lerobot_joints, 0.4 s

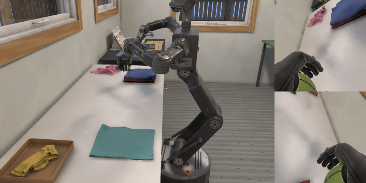R joints 121 63 -118 123 100 -46 -3, 418 -174 1055, 6 -3 -100, 53 85 1, 45, tips 15 16 125, 21 77 125, 4 77 125, -12 77 122, -27 79 109. L joints 70 80 -59 128 97 -64 -10, 378 243 1051, 3 3 -100, -57 82 1, 46, tips 15 -17 124, 21 -77 125, 4 -77 126, -13 -77 122, -28 -79 109. Torso joints 449. Base. Camera -46 1735 1534, 21 -90 -38, -97 -23 0
{"right_j1.pos": 121.1, "right_j2.pos": 63.2, "right_j3.pos": -117.8, "right_j4.pos": 122.6, "right_j5.pos": 100.1, "right_j6.pos": -45.6, "right_j7.pos": -3.3, "right_grip.pos": 47, "right_thumb_x.pos": 14.7, "right_thumb_y.pos": 16.4, "right_thumb_z.pos": 124.8, "right_index_x.pos": 21.0, "right_index_y.pos": 77.1, "right_index_z.pos": 125.4, "right_middle_x.pos": 4.1, "right_middle_y.pos": 76.8, "right_middle_z.pos": 125.3, "right_ring_x.pos": -12.4, "right_ring_y.pos": 77.3, "right_ring_z.pos": 121.6, "right_little_x.pos": -27.5, "right_little_y.pos": 79.2, "right_little_z.pos": 109.1, "left_j1.pos": 69.6, "left_j2.pos": 79.9, "left_j3.pos": -59.1, "left_j4.pos": 127.6, "left_j5.pos": 96.9, "left_j6.pos": -64.0, "left_j7.pos": -9.5, "left_grip.pos": 47, "left_thumb_x.pos": 15.0, "left_thumb_y.pos": -16.5, "left_thumb_z.pos": 124.5, "left_index_x.pos": 20.5, "left_index_y.pos": -77.2, "left_index_z.pos": 125.1, "left_middle_x.pos": 3.8, "left_middle_y.pos": -77.0, "left_middle_z.pos": 125.5, "left_ring_x.pos": -12.6, "left_ring_y.pos": -77.3, "left_ring_z.pos": 121.7, "left_little_x.pos": -27.7, "left_little_y.pos": -79.2, "left_little_z.pos": 109.2, "t1.pos": 449.4, "forward.pos": 0.0, "left.pos": 0.0, "turn_left.pos": 0.0}

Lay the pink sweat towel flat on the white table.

{"right_j1.pos": 121.1, "right_j2.pos": 63.2, "right_j3.pos": -117.8, "right_j4.pos": 122.6, "right_j5.pos": 100.1, "right_j6.pos": -45.6, "right_j7.pos": -3.3, "right_grip.pos": 47, "right_thumb_x.pos": 14.9, "right_thumb_y.pos": 16.5, "right_thumb_z.pos": 124.8, "right_index_x.pos": 21.0, "right_index_y.pos": 77.0, "right_index_z.pos": 125.5, "right_middle_x.pos": 4.2, "right_middle_y.pos": 76.7, "right_middle_z.pos": 125.3, "right_ring_x.pos": -12.7, "right_ring_y.pos": 76.9, "right_ring_z.pos": 121.9, "right_little_x.pos": -27.7, "right_little_y.pos": 79.4, "right_little_z.pos": 109.6, "left_j1.pos": 69.6, "left_j2.pos": 79.9, "left_j3.pos": -59.1, "left_j4.pos": 127.6, "left_j5.pos": 96.9, "left_j6.pos": -63.9, "left_j7.pos": -9.5, "left_grip.pos": 47, "left_thumb_x.pos": 14.6, "left_thumb_y.pos": -15.9, "left_thumb_z.pos": 123.9, "left_index_x.pos": 20.5, "left_index_y.pos": -77.2, "left_index_z.pos": 125.0, "left_middle_x.pos": 3.8, "left_middle_y.pos": -77.1, "left_middle_z.pos": 125.5, "left_ring_x.pos": -12.6, "left_ring_y.pos": -77.4, "left_ring_z.pos": 121.7, "left_little_x.pos": -27.6, "left_little_y.pos": -79.3, "left_little_z.pos": 109.2, "t1.pos": 449.3, "forward.pos": 14.4, "left.pos": -115.8, "turn_left.pos": -1.1}
